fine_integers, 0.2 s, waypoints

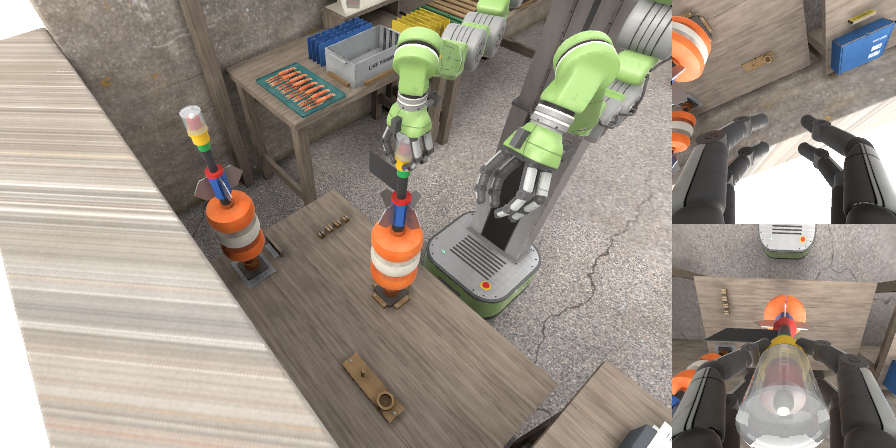R 652 1 631, 0 -1 -100, -6 100 -1, 25, tips 19 -21 145, 18 20 145, -18 17 144, -18 -17 144. L 683 259 706, 56 6 -83, 32 91 27, 35, tips 18 26 147, 18 -25 147, -18 -25 146, -18 25 146. Base. Camera 1180 459 1235, -36 -52 -77, -78 62 -6
65174,98,63066,872,-31391,119,2511,1892,-2070,14501,1842,2041,14508,-1842,1703,14422,-1842,-1675,14413,68319,25916,70627,5222,25095,2366,3528,1824,2582,14673,1842,-2545,14670,-1842,-2520,14636,-1842,2525,14637,0,0,0

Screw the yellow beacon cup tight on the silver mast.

65161,-27,63167,-6484,-30742,248,1020,1876,260,13419,1842,-1462,12717,-1842,-1238,12847,-1842,1233,12846,68272,25886,70662,5227,25095,2380,3519,1824,2587,14671,1842,-2540,14676,-1842,-2513,14632,-1842,2495,14628,-8,1,-1
